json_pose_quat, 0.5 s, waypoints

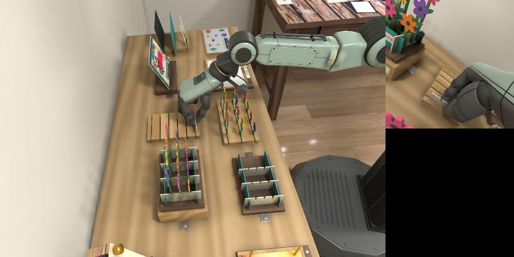R 681 137 42, 5 2 -100, 96 28 6, 0, tips 19 46 149, 31 65 151, 8 65 150, -13 48 80. Base. Camera 532 702 658, 18 -63 -75, -98 -21 -6
{"arm": {"position": [0.681, 0.137, 0.042], "rotation": [0.017, 0.601, 0.799, 0.023], "gripper": 0.000, "thumb": [0.019, 0.046, 0.149], "index": [0.031, 0.065, 0.151], "middle": [0.008, 0.065, 0.150], "ring": [-0.013, 0.048, 0.080]}, "base": [0.000, 0.000, 0.000]}

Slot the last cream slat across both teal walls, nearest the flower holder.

{"arm": {"position": [0.681, 0.137, 0.050], "rotation": [0.016, 0.601, 0.799, 0.023], "thumb": [0.021, 0.067, 0.140], "index": [0.028, 0.053, 0.146], "middle": [0.007, 0.055, 0.145], "ring": [-0.013, 0.048, 0.076]}}
